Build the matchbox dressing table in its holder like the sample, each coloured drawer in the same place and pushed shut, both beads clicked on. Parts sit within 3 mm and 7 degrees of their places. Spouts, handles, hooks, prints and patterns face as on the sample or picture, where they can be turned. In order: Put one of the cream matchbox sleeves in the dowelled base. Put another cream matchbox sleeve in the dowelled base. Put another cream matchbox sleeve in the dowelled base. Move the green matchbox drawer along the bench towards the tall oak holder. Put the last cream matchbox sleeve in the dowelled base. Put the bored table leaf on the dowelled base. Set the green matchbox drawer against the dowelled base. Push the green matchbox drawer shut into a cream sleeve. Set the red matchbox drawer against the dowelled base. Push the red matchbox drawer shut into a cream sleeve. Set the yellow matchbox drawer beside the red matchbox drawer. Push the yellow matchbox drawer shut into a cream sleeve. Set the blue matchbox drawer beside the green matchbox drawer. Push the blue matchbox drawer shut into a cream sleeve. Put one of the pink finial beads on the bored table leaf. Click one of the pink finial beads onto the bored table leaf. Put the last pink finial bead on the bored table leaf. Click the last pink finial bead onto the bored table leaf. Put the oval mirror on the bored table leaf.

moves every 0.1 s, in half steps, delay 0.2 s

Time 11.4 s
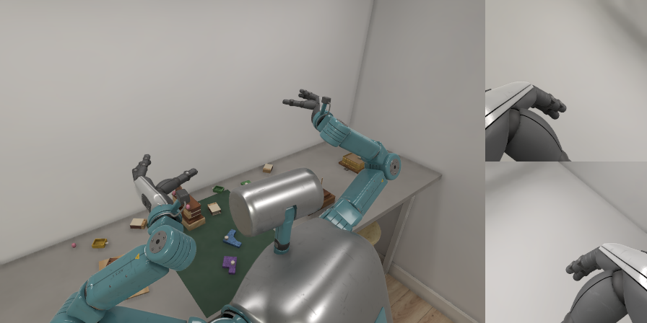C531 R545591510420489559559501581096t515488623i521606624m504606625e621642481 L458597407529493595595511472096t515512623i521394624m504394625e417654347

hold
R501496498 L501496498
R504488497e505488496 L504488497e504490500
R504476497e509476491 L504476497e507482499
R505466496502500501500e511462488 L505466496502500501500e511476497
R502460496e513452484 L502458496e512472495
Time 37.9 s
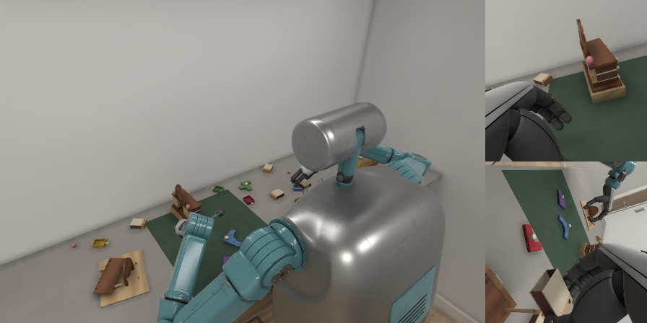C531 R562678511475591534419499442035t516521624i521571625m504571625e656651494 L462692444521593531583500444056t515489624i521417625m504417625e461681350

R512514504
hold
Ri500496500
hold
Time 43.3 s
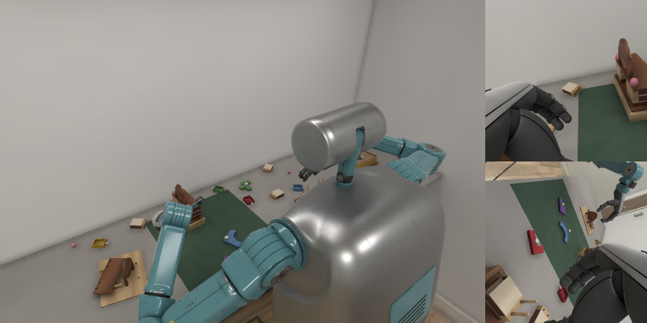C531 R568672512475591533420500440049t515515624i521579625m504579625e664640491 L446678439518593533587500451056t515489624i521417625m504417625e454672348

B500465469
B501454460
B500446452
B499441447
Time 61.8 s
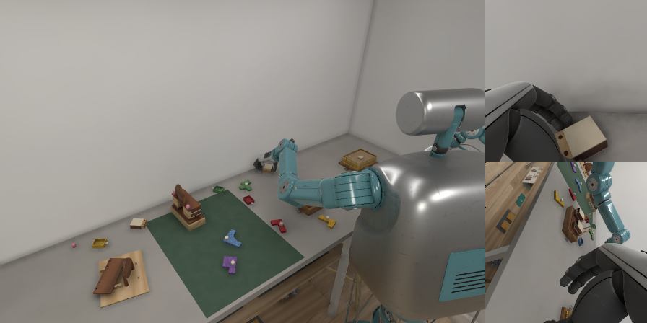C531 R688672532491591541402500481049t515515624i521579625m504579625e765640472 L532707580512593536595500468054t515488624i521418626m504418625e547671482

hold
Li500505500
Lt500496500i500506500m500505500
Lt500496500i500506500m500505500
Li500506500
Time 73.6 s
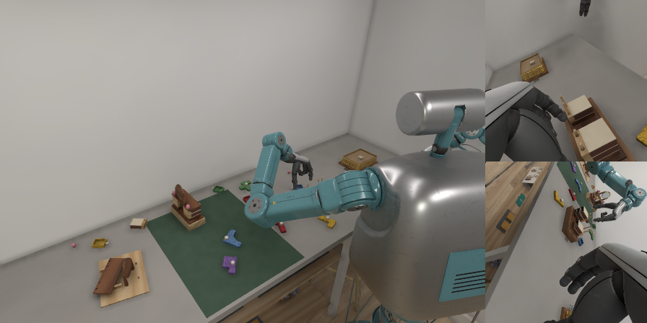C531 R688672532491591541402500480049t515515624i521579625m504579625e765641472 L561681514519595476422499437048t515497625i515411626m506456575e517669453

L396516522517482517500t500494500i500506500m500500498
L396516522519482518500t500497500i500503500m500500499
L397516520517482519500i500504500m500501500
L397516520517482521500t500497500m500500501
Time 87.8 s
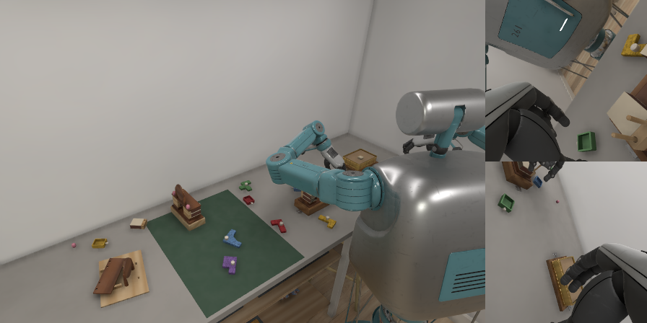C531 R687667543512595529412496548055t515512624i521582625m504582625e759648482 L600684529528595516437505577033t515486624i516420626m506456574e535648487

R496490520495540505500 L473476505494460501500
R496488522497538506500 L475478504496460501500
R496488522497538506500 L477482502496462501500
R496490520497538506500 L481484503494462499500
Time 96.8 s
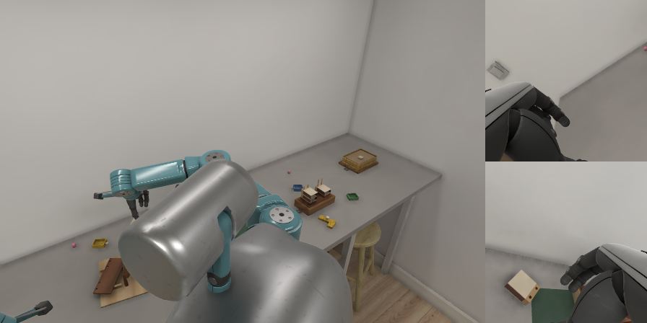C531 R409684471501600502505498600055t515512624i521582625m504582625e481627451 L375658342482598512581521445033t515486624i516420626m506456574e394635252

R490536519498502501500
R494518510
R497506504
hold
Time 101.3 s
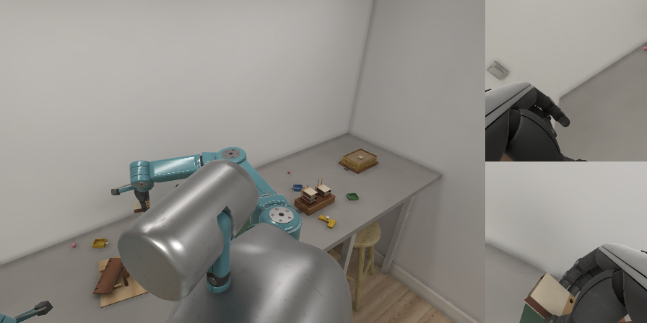C531 R412680477500600500468500595035t515521624i521570625m504570625e494627457 L375658342482598512581521445033t515486624i516420626m506456574e394635252

R515466494499460498500
R512470493498462501500
R512474493498462501500
R513474495500460500500e532488505
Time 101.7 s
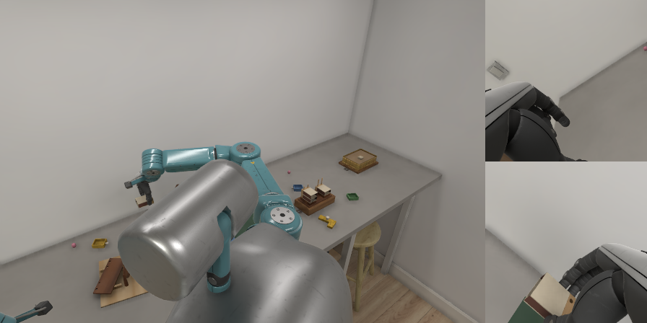C531 R416672476500600500443500582035t515521624i521570625m504570625e504624460 L375658342482598512581521445033t515486624i516420626m506456574e394635252

R511472496500460500500
R511472494500462500500
R511474494500462500500
R511474494500460500500
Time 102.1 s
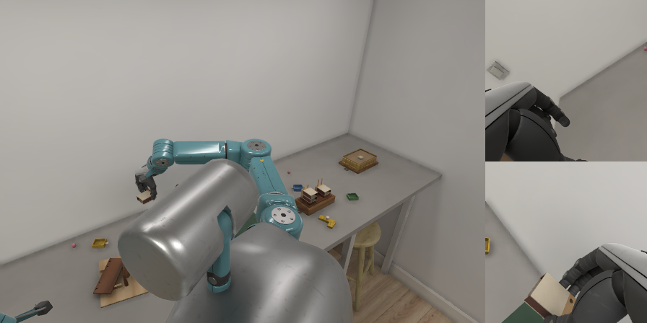C531 R419666474500600500422500563035t515521624i521570625m504570625e511622461 L375658342482598512581521445033t515486624i516420626m506456574e394635252

R513474495500460500500
R513474495497460499500
R511474496499462498500
R511474494500462500500
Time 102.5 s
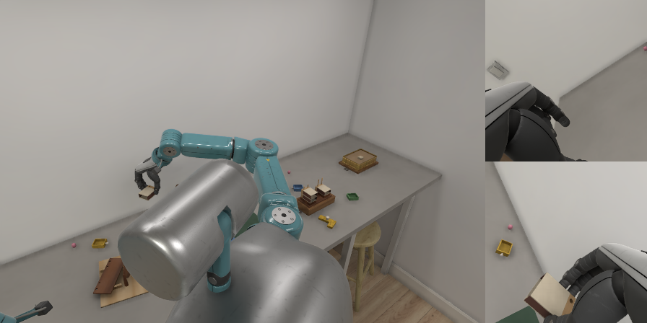C531 R421661473500600500408500539035t515521624i521570625m504570625e516622462 L375658342482598512581521445033t515486624i516420626m506456574e394635252

R509478495500466500500
R510482497500472500500
R507486496500478500500
R505488497500484500500
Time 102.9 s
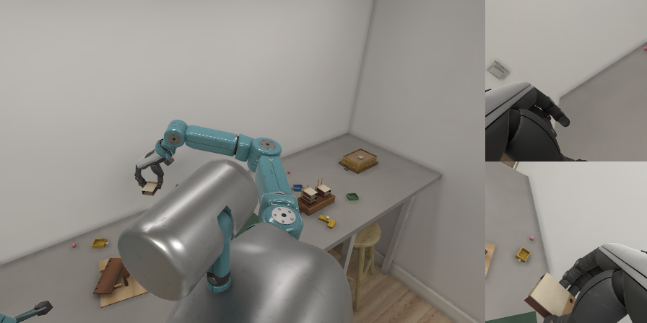C531 R423656472500600500401500513035t515521624i521570625m504570625e517622462 L375658342482598512581521445033t515486624i516420626m506456574e394635252

R502494499500490500500
hold
hold
R500500500
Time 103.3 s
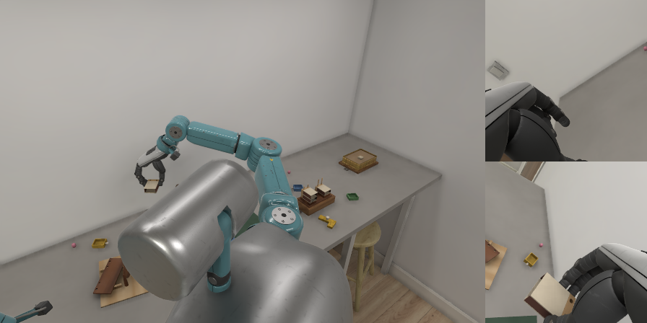C531 R424653471500600500400500501035t515521624i521570625m504570625e517622462 L375658342482598512581521445033t515486624i516420626m506456574e394635252

hold
B499497498
B497491493
B493481486
B489471479
B486462472
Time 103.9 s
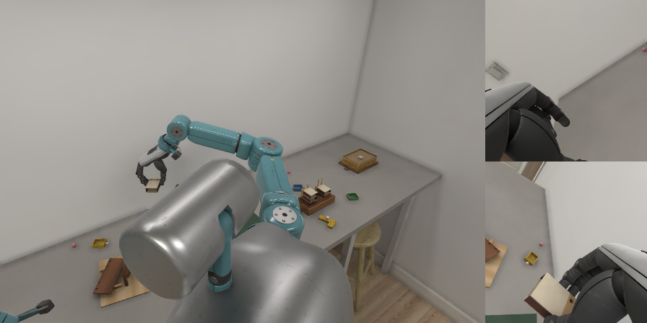C531 R427653473500600500400500501035t515521624i521570625m504570625e520622463 L376658344483598512581521445033t515486624i516420626m506456574e395635254

B483455466
B480449461
B477444458
B476440455
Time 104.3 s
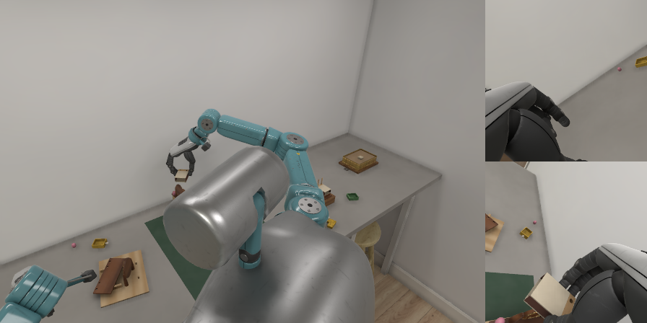C531 R452653490500600500400500509035t515521624i521570625m504570625e544622473 L391658366484598513576521438033t515486624i516420626m506456574e402635275

B475438453
B475438453
B476440454
B477443457
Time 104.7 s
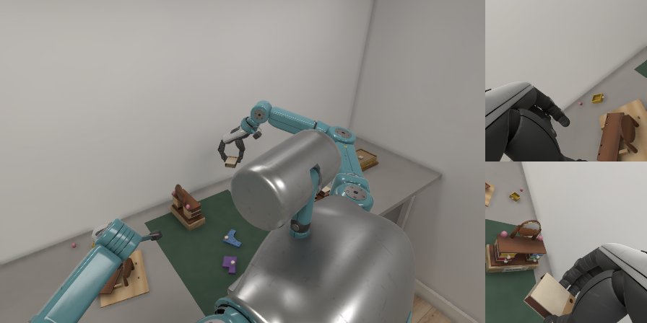C531 R497653514500600500403500523035t515521624i521570625m504570625e586622484 L420658399486598515567521429033t515486624i516420626m506456574e419635307

B479447460
B481453464
B485460470
B488469476
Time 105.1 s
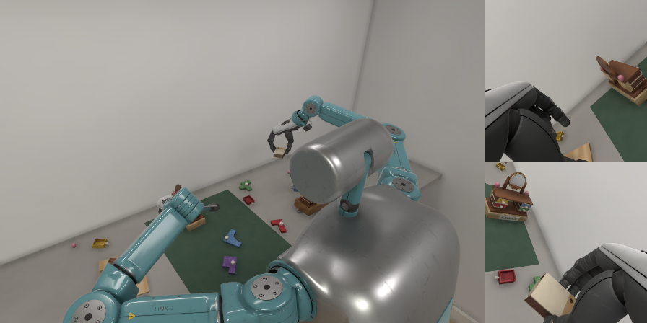C531 R544653531499600500407500536035t515521624i521570625m504570625e628622490 L453658428488598517557521420033t515486624i516420626m506456574e439635337

B492478483
B495487490
hold
hold
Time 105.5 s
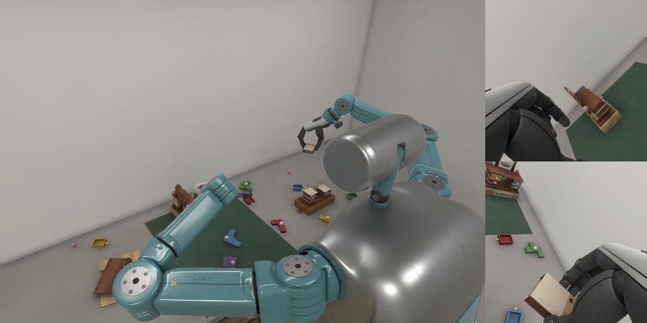C531 R573653538499600500410499543035t515521624i521570625m504570625e652622490 L473658442489598518550521416033t515486624i516420626m506456574e452635352

hold
hold
hold
hold
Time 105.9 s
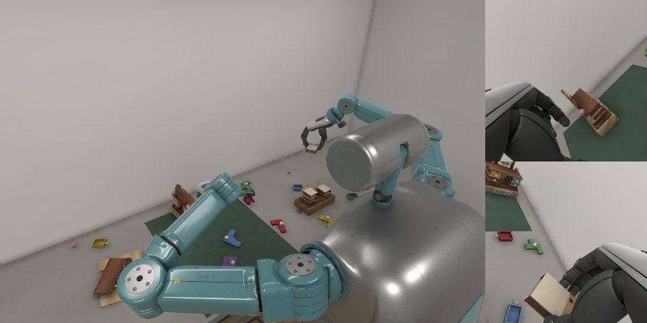C531 R574653538500600500410500543035t515521624i521570625m504570625e654622490 L474658443489598518550521416033t515486624i516420626m506456574e453635353

hold
R506512492500492500500
R512526484500482500500
R519538477500472500500
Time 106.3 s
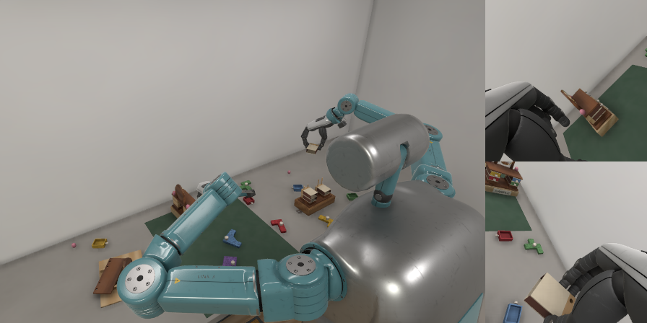C531 R574653538500600500410500543035t515521624i521570625m504570625e654622490 L474658443489598518550521416033t515486624i516420626m506456574e453635353

R523544472500466500500
R520542473500462500500
R518536476500460500500
R514530481500460500500
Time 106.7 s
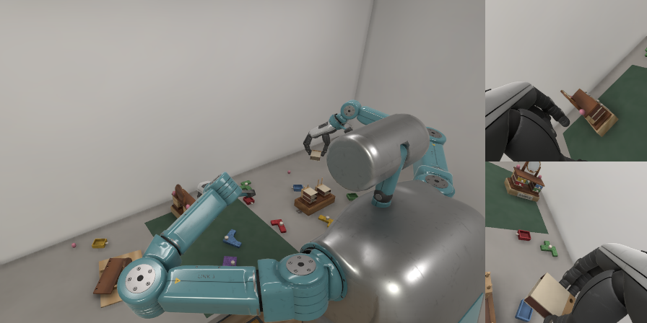C531 R578661533500600500403500523035t515521624i521570625m504570625e659626488 L474658443489598518550521416033t515486624i516420626m506456574e453635353

R513528485498458499500
R511524485498458499500
R509522487500460500500
R509520487500460500500
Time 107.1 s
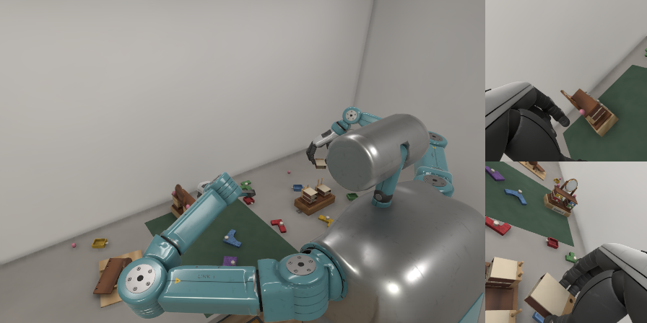C531 R581668530500600500400500494035t515521624i521570625m504570625e658629489 L474658443489598518550521416033t515486624i516420626m506456574e453635353

R509520487500460500500
R508518489500460500500e482500507
R508518489500460500500
R508518489501462498500
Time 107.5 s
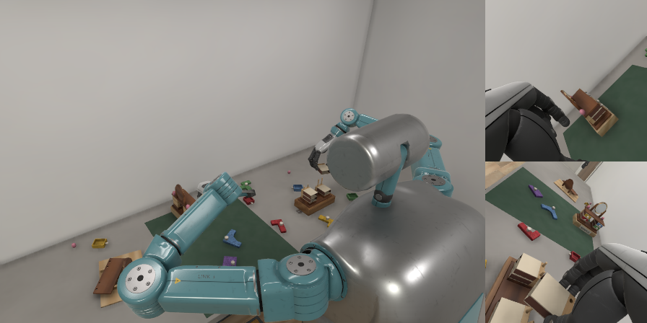C531 R583671527500600500405500469035t515521624i521570625m504570625e656630490 L474658443489598518550521416033t515486624i516420626m506456574e453635353

R507522490501468498500t499508498
R505526494500480500500
R502528497498490499500
R501520498498494499500
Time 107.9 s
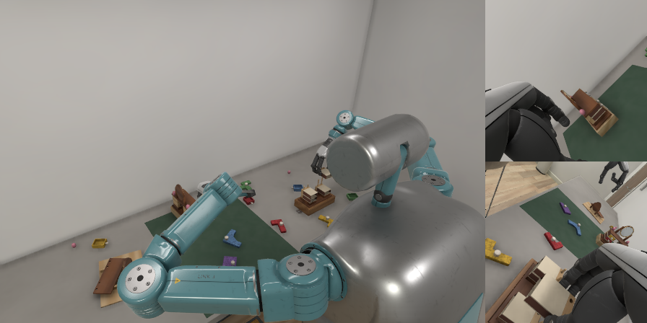C531 R585675525500600500417500445035t515521624i521570625m504570625e652631491 L474658443489598518550521416033t515486624i516420626m506456574e453635353

hold
hold
Rt501508499
hold
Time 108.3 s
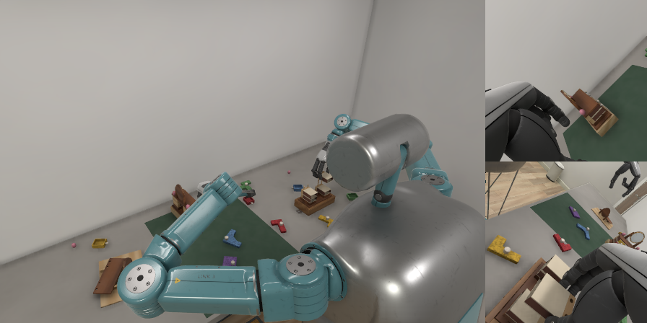C531 R585679524500600500420500440035t514521624i521570625m504570625e651633492 L474658443489598518550521416033t515486624i516420626m506456574e453635353

R500502500500502500500
R501506498500506500500
R503508500500506500500
R501508498
R500508500
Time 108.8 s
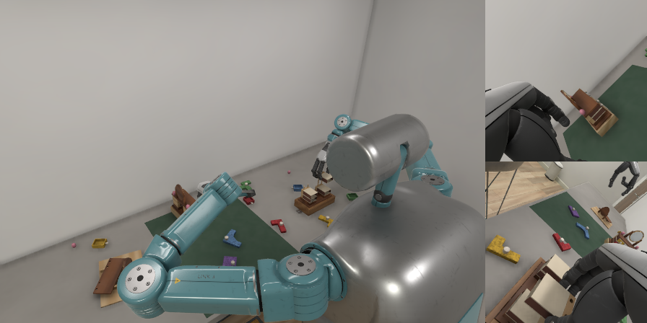C531 R585680524500600500419500442035t514521624i521570625m504570625e652633491 L474658443489598518550521416033t515486624i516420626m506456574e453635353

R500508500
R500506500t502508499
R500506500
R500506500
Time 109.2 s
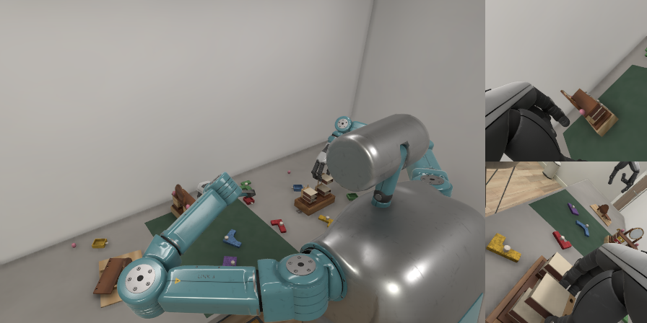C531 R585682524500600500418500443035t514521624i521570625m504570625e652633491 L474658443489598518550521416033t515486624i516420626m506456574e453635353

hold
R500502500
hold
hold
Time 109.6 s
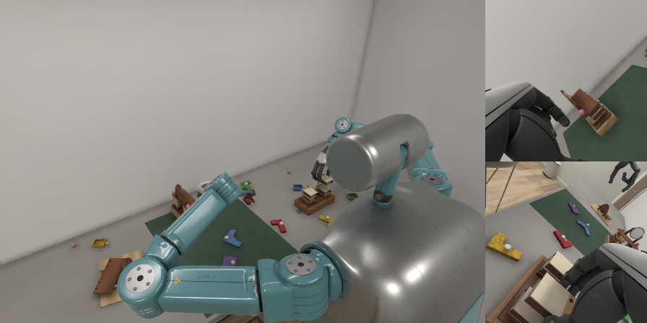C531 R585682524500600500418500443035t515521624i521570625m504570625e652634491 L474658443489598518550521416033t515486624i516420626m506456574e453635353

R500512500
R500524500
R500530500
R499528502500498500500
R500522500
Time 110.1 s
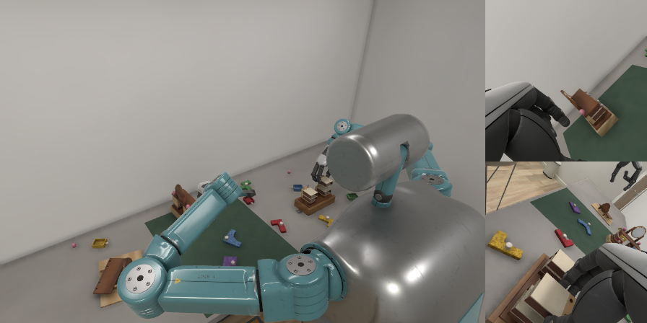C531 R585686524500600499418500443035t515521624i521570625m504570625e652635491 L474658443489598518550521416033t515486624i516420626m506456574e453635353

R500516500
R502508501
hold
hold
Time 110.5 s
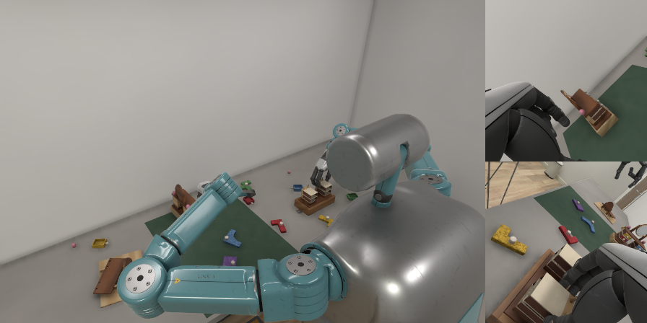C531 R585690524500600499419500442035t516521624i521570625m504570625e651637491 L474658443489598518550521416033t515486624i516420626m506456574e453635353

Rt500506499i499496499
Rt500502500i500499500m500499500
R500500500t500499500i500501500m500501500
Rt500499500i500501500m500502500
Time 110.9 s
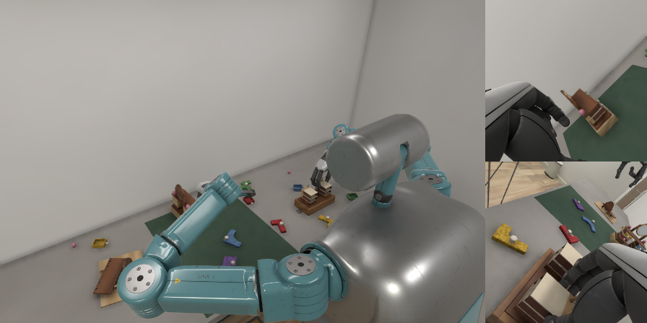C531 R585690524500600499419500442035t515521624i521570625m504570625e651637491 L474658443489598518550521416033t515486624i516420626m506456574e453635353

Rt500498500i500502500m500502500
Rt500498500i500502500m500503500
Rt500494500i500507500m500507500
Rt500495500
Rt500498500
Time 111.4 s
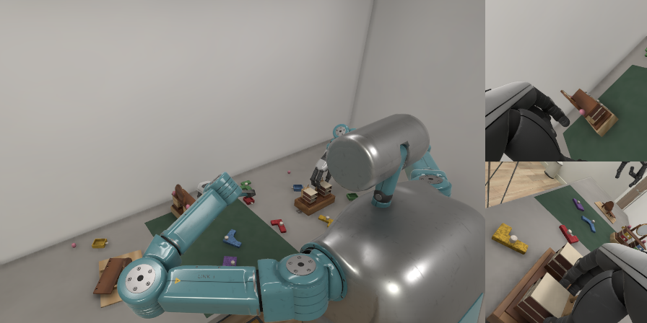C531 R585690524500600499419500442040t515518624i521573626m504573625e651637491 L474658443489598518550521416033t515486624i516420626m506456574e453635353

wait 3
Lt500501500i500499500m500500501
Lt500506501i501493501m499499512
Lt500515501i503483501m498491532
Lt500522499i505479499m498462547
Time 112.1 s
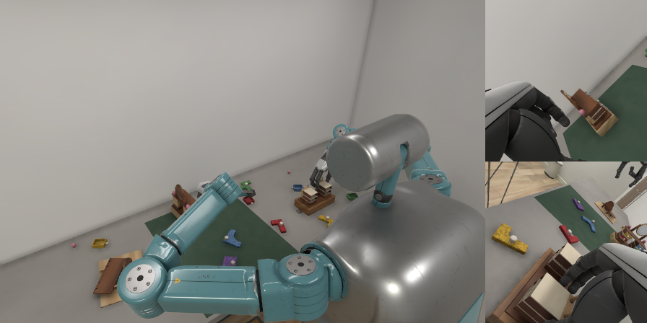C531 R585690524500600499419500442049t515515624i521579626m504579625e651637491 L474658443489598518550521416033t515486624i516420626m506456574e453635353

Lt500520498i505482497m498441539
Lm499446520
Lm500473503
Lm501488499
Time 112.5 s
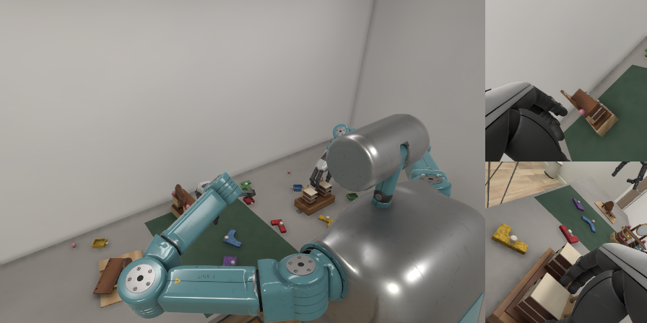C531 R585690524500600499419500442049t515515624i521579626m504579625e651637491 L474658443489598518550521416078t515506624i520400626m504426622e453635353

hold
R500490500 L492502501500496500500t500493501i500503500m500504500
R500468500 L471504506500490497500m500505500
R500444500 L446506510499482494500m500505500
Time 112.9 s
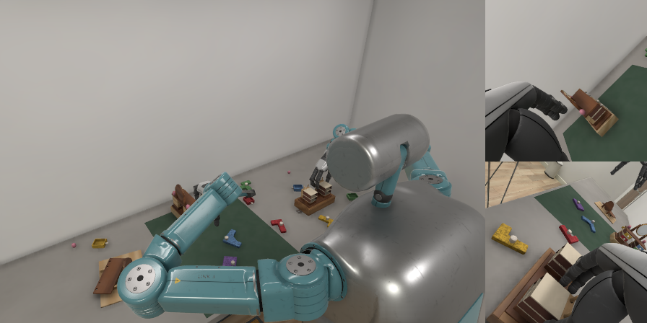C531 R585690524500600499419500442049t515515624i521579626m504579625e651637491 L474658443489598518550521416096t515512623i521397625m504395625e453635353

R500428500e500470503 L423510511500476493500m500503500
R500430500e499470502 L407514509500470493500m500502500
R500442500 L398518505500466493500i500496498
R500462500 L395522498500466493500t500496501i500494498m500501500
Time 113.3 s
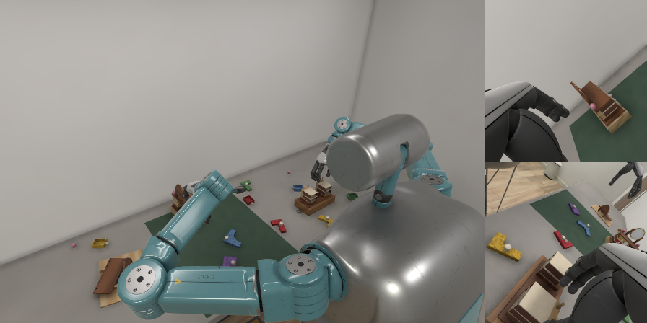C531 R585680524500600500418500442049t515515624i521579626m504579625e652633491 L464659445490598517560519422087t515505624i521404627m504400625e453635353

R500482500 L394526492499466494500t500500501i500493498
L396528483499466494500i500496498
L399530476498466493500t500502499
L401532470496466495500t500500499
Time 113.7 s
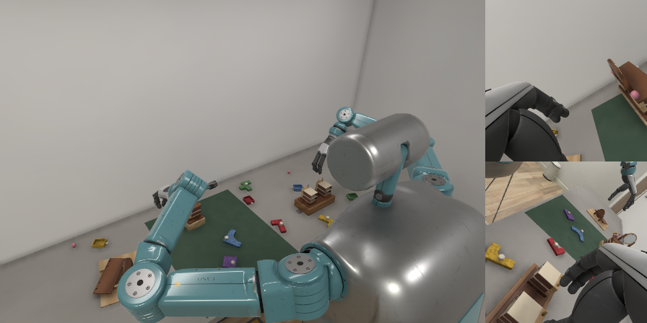C531 R585671524500600499418500442049t515515624i521579626m504579625e651630491 L443664444492599514578515439085t515503625i521403627m504402625e453637351

L406536463496466495500e499500494
L409540458496468495500
L412538451495468496500i501496498
L417540447494468495500i500498499
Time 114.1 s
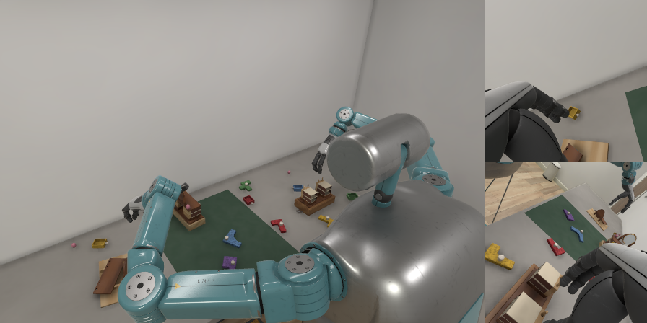C531 R585671524500600499419500442049t515515624i521579626m504579625e651630492 L422671438494599510591509459086t515504624i521405627m504402625e454638351

L424542442494470495500i501496498
L431540442494472495500i500498499
L441536445494476498500i500495498
L454530454494480498500i500497499
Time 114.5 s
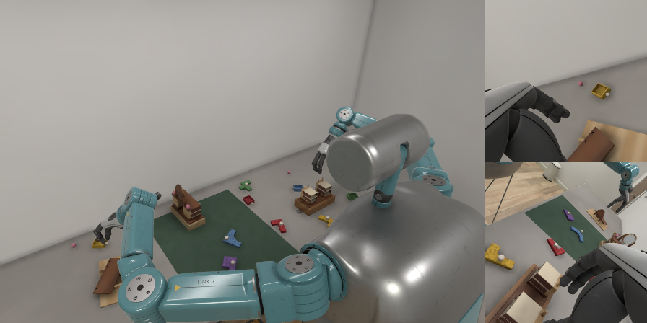C531 R585671524500600499419500442049t515515624i521579626m504579625e651630492 L403680426497600504598504483085t515504624i521406627m504402625e454640350

L467522464497484498500
L479514477498490499500i500495498
L491506489
L497502498
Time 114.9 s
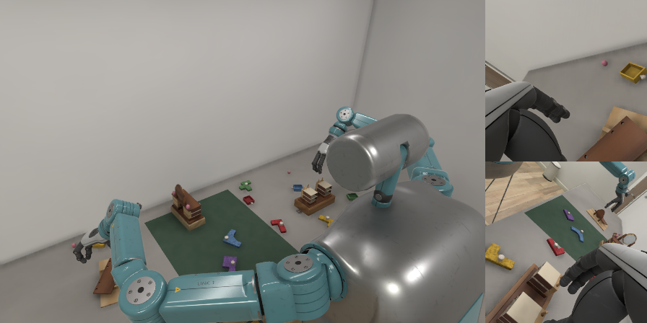C531 R585671524500600499419500442049t515515624i521579626m504579625e651630492 L395686417499600501600501495085t515504624i521407628m504402625e454641350

Li500496498
Li501495498
hold
Li501497498
Li500495498
L502500501i500497498
Li500495498
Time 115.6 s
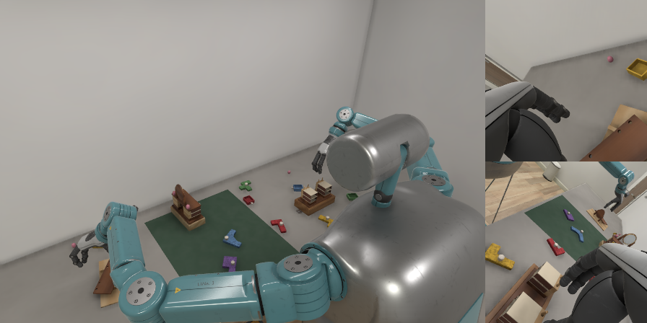C531 R585671524500600499419500442049t515515624i521579626m504579625e651630492 L393687416499600501600501497085t515504624i521406628m504402625e454641350

hold
Li500496498
Li500495498
L499502502
L500518507i500497498
L499540514i500495498e501508518
L499556519498498499500
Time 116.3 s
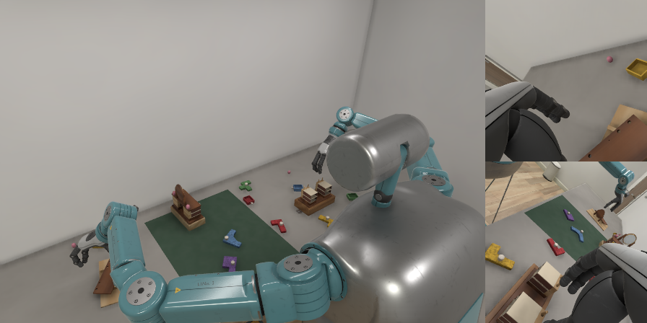C531 R585671524500600499419500442049t515515624i521579626m504579625e651630492 L394687416499600501600501497085t515504624i521406627m504402625e454642350

L499560519i501495498
L499556514i501497498
L500544507i501496498
L499534502i500497498
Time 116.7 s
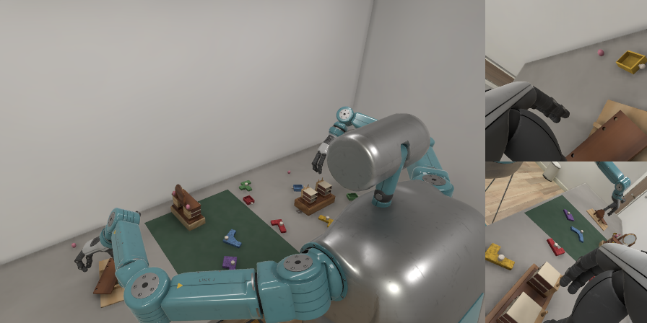C531 R585671524500600499419500442049t515515624i521579626m504579625e651630491 L394697419499600500600501498086t515504624i521405627m504402625e455644355

L500528500i500495498
L500518500
hold
hold
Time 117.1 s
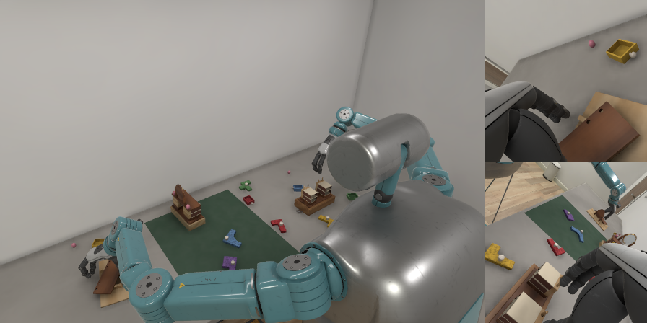C531 R585671524500600499419500442049t515515624i521579626m504579625e651630491 L393705420499600500600501498085t515504624i521406628m504402625e456648357

Li500497498
Li500495498
Lt500494500i500495498m500505500
hold
Lt500494500i500495498m500505500
Lt500494500m500505500
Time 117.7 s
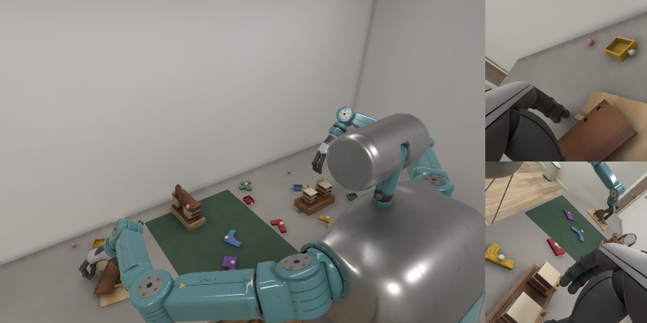C531 R585671524500600499419500442049t515515624i521579626m504579625e651630491 L393706420499600500600501498082t515502624i521405627m504404625e456648357

Lt500494500m500505500
Lt500494500i500492498m500505500
Lt500494500i501491497m500505500
Lt500495500m500505500
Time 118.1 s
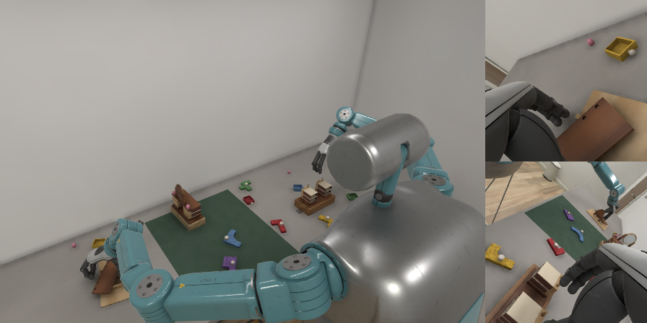C531 R585671524500600499419500442049t515515624i521579626m504579625e651630491 L393706420499600500600501498072t515495624i521405627m504410625e456648357

Lt500495500m500505500
Lt500495500m500505500
Li500496499m500505500
Lt500496500m500505500
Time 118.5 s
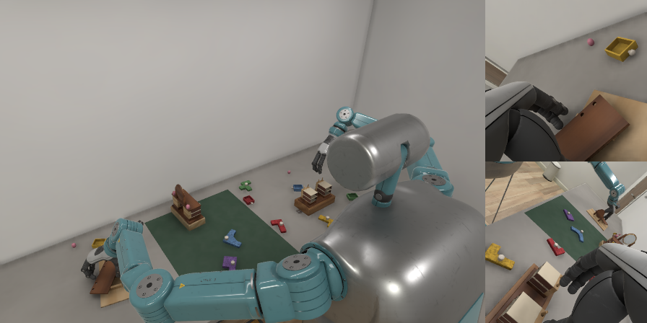C531 R585671524500600499419500442049t515515624i521579626m504579625e651630491 L393706420499600500600501498066t515489624i521400626m504416625e456648357

Lt500497500m500505500
Lt500501500i500499500m499500500
Lt500495500i500503501m500501500
Lt500490499i500507502m500502499
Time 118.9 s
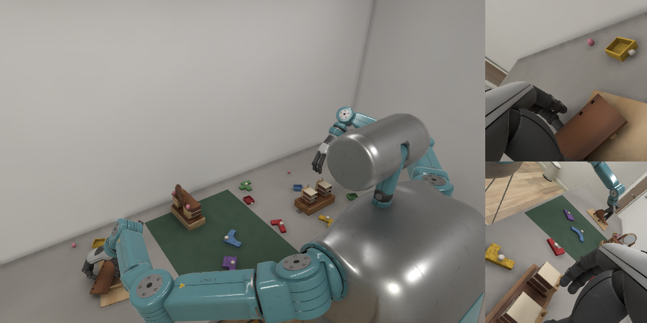C531 R585671524500600499419500442049t515515624i521579626m504579625e651630491 L393706420499600500600501498063t515486624i521397625m504420625e456648357

Lt501487499i500508502m500504499
Lt500490499m500505499
Lt500491499i500505501m500508499
Lt499492499m501510499
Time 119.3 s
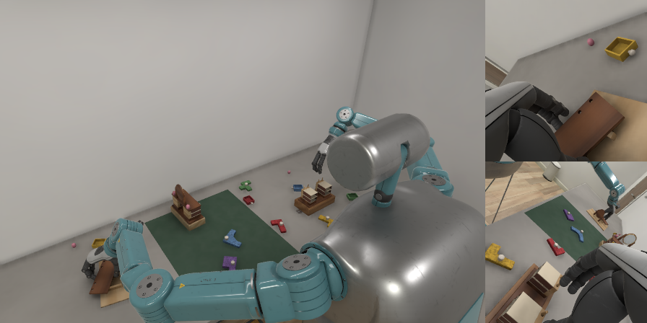C531 R585671524500600499419500442049t515515624i521579626m504579625e651630491 L393706420499600500600501498056t516482624i521404627m504418625e456648357

hold
Lt499491498i500502500
Lt499490498
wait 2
Lt499489499i500501500m500511498
